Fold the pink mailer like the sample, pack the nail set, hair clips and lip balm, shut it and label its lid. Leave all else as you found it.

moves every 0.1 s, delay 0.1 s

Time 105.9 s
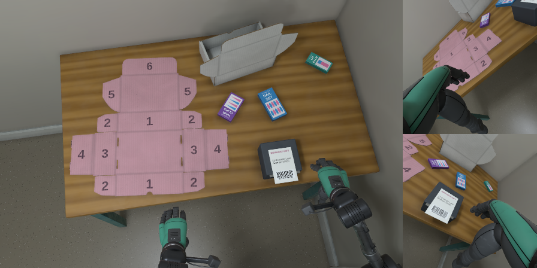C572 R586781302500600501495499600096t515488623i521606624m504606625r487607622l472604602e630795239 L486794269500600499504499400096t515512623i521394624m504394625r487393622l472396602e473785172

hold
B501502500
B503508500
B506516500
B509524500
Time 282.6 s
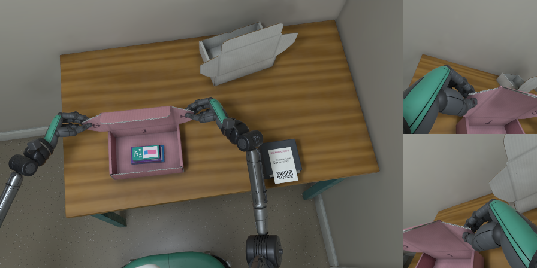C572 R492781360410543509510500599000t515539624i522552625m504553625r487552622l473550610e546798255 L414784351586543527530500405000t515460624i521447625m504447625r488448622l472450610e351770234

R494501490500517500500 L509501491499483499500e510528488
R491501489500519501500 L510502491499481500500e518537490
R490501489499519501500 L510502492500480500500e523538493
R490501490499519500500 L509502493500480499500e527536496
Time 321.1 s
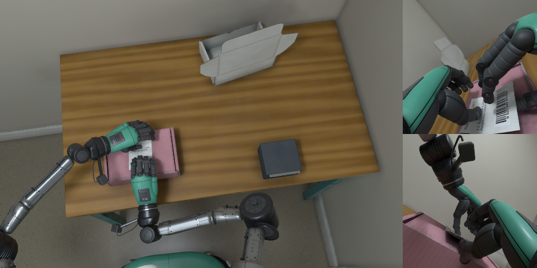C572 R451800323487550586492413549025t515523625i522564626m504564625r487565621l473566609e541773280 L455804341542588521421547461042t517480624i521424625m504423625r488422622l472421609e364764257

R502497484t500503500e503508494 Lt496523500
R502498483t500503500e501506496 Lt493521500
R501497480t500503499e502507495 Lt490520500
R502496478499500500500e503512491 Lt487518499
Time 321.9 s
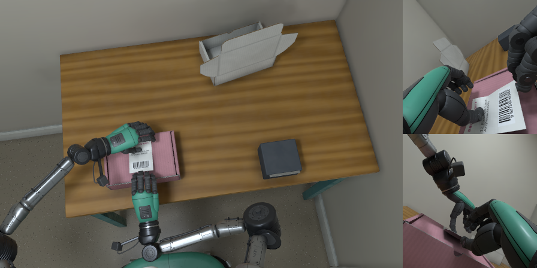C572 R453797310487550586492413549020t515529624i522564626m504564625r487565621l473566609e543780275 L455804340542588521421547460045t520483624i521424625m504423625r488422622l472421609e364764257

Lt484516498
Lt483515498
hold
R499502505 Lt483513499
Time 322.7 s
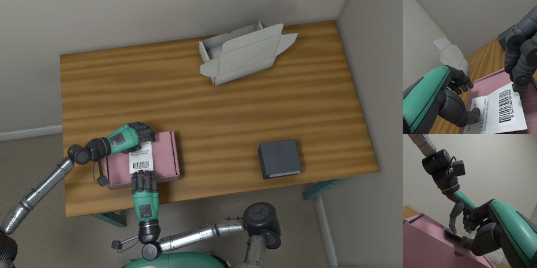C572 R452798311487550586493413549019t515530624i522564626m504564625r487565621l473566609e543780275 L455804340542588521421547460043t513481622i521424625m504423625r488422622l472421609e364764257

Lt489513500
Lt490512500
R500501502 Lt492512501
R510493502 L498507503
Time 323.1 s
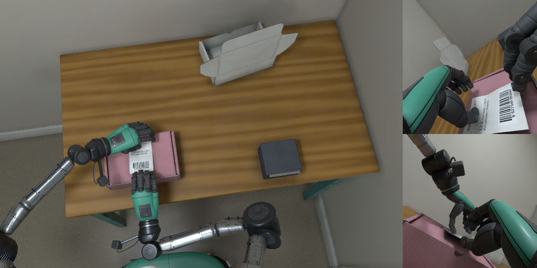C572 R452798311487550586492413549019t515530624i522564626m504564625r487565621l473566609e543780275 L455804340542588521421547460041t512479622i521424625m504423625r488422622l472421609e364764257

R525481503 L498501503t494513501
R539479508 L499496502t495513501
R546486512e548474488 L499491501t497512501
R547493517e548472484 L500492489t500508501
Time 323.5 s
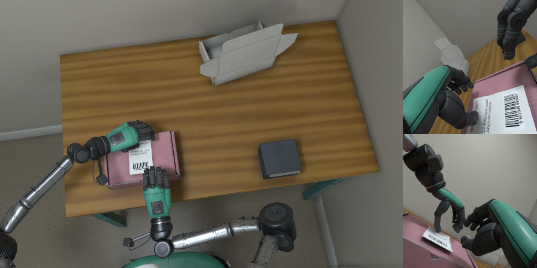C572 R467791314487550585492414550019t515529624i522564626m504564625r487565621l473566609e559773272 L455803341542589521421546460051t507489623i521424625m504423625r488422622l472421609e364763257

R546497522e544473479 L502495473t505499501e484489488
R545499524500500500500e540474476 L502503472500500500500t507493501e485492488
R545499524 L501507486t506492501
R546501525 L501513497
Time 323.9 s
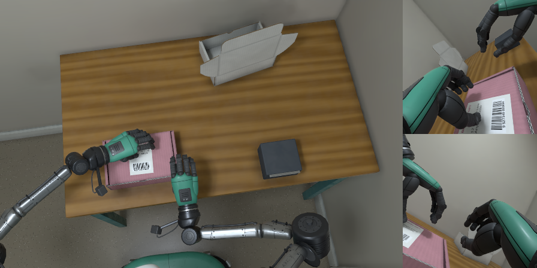C572 R486790324487550585492413549019t515529624i522564626m504564625r487565621l473566609e576761262 L455803332542588521421547460048t513486624i521424625m504423625r488422622l472421609e359760253

R546500526 L500513501t502497500
R534500519 L500512500
R515500509 L501510500
L502503500t501506501
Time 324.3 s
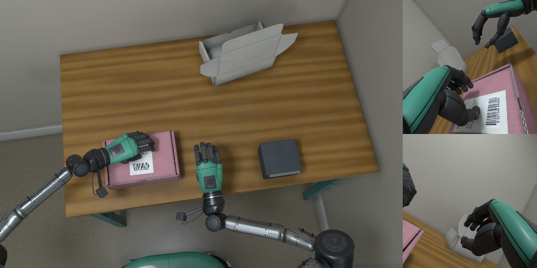C572 R500789331486550586492413549019t515529624i522564626m504564625r487565621l473566609e584755253 L455804332542588521421547460039t515478623i521424625m504423625r488422622l472421609e359762253

L502493500t501507501
L504489489t501508501
L505491472
R500499498 L505500470t500500501
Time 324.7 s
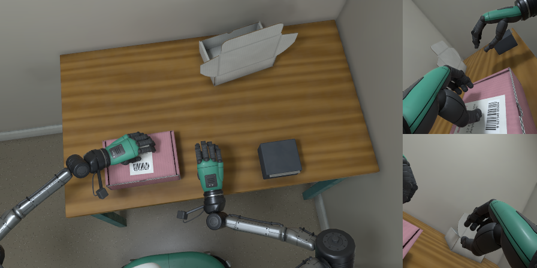C572 R500790332487550586492413549019t515529624i522564626m504564625r487565621l473566609e584755253 L456802327542589521421546460047t515485624i521424625m504423625r488422622l472421609e356759251

L502507484t500498500
L501511497500500500500
L500513501e502502501
L500511500e501501501
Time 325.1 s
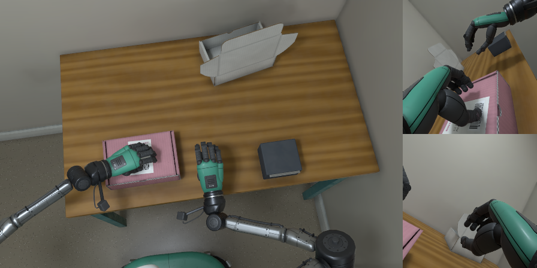C572 R500789331487550586492413549019t515529624i522564626m504564625r487565621l473566609e584755253 L457804323542588521421547460043t516481624i521424625m504423625r488422622l472421609e355759249

Le501503501
L501501500t499507501
L502491501t499510501
L501487501t499510501
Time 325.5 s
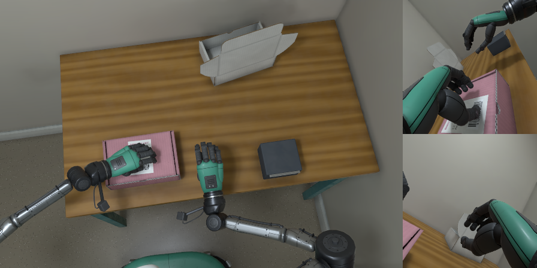C572 R500790331487550586492413549019t515529624i522564626m504564625r487565621l473566609e584756253 L457804323541589521421546460043t515482624i521424625m504423625r488422622l472421609e355758250

L500491500t499504500
Lt500499500
hold
hold
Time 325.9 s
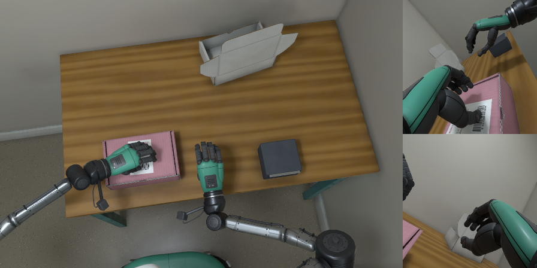C572 R500789331487550586492413549019t515529624i522564626m504564625r487565621l473566609e584756253 L457801323542588521421547460047t515485624i521424625m504423625r488422622l472421609e355757250

Lt500498500
Lt500499500
R500499498
R500499497
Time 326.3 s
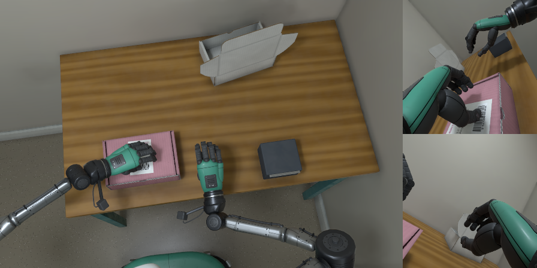C572 R500790331487550586492413549019t515529624i522564626m504564625r487565621l473566609e584756253 L457802323542588521421547460045t515483624i521424625m504423625r488422622l472421609e355757250

hold
hold
Ri499501500m500501500l500501500 L498497499t500501500i500499500m500499500r500499500l500499500
Rt500494500i499506500m500506500r500506500l500507500 L488485496t500506500i500493500m500493500r500494500l500494500
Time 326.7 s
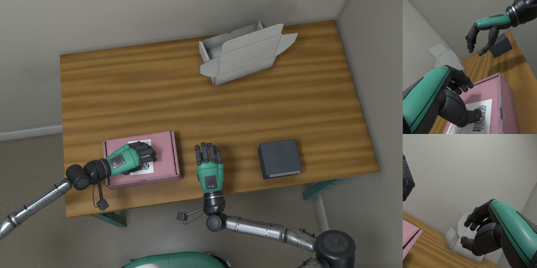C572 R500789331487550586492413549020t515529624i521564626m504564625r487565621l473566609e584755253 L456801323542588521421547460045t515483624i521423625m504423625r488422622l472420609e354757250

Rt500488500i500512500m500512500r500512500l500511500 L476472493t500508500i500491500m500491500r500492500l500491500
Rt500484500i500516500m500516500r500516500l500516500 L466468490t500507500m500493500
Rt500484500i500516500m500516500r500514500l501513500 L459471488
Rt500489500r500510500 L456476488
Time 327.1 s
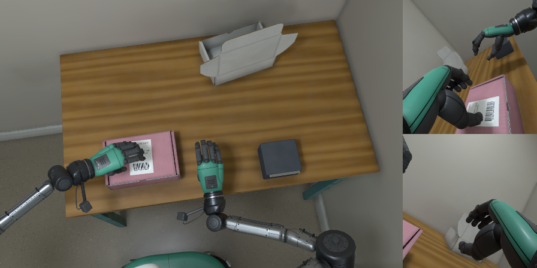C572 R500789331487550586492413549046t515517624i521578626m504578626r487578621l472580610e584755253 L445791320542588521421547460061t515491624i521415625m504415625r488415622l472411609e349754243

Rl500504500 L454480488e484488466
Rl499503500 L453485488e486486466
L454489488
L471495492
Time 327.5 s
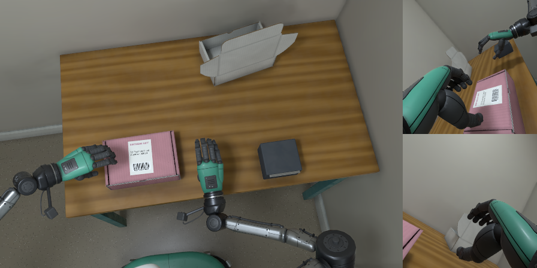C572 R500789331487550586492413549062t515508624i521585626m504586625r487586621l472588610e584755253 L423782314542588522421547460062t515492624i521415625m504415625r488415622l472411609e341747225

L489499498
L499500501
hold
hold
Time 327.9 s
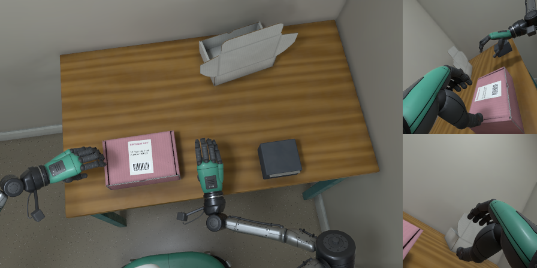C572 R500790331487550586492413549062t515508624i521585626m504586625r487586621l472588610e584755253 L421782314542588521421547460062t515492624i521415625m504415625r488415622l472411609e340747223

hold
R500499500
hold
hold
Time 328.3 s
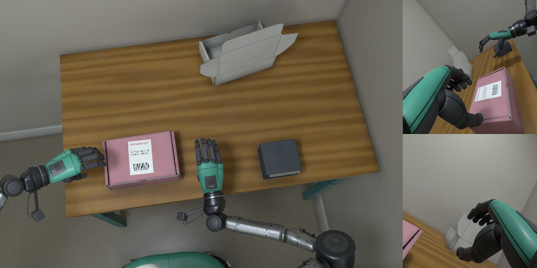C572 R500789331487550586492413549062t515508624i521585626m504586625r487586621l472588610e584755253 L421782314542588521421547460062t515492624i521415625m504415625r488415622l472411609e340747223

hold
hold
hold
hold
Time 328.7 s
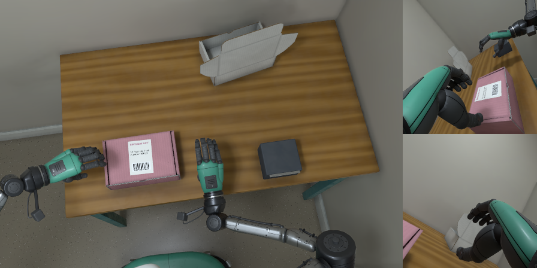C572 R500789331487550586492413549062t515508624i521585626m504586625r487586621l472588610e584755253 L421782314542588521421547460062t515492624i521415625m504415625r488415622l472411609e340747223

done
